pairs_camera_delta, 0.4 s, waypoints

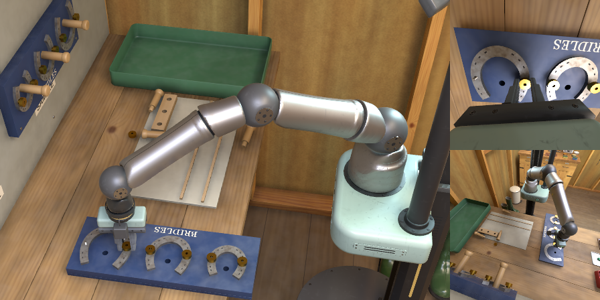R -244 236 1669, 0 73 69, 100 0 0, 22. Base. Camera 1373, 0 -72 -69

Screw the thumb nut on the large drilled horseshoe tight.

position x=+0 y=+0 z=+0 rotation rx=+0.3 ry=+37.1 rz=+35.2 grip=-22
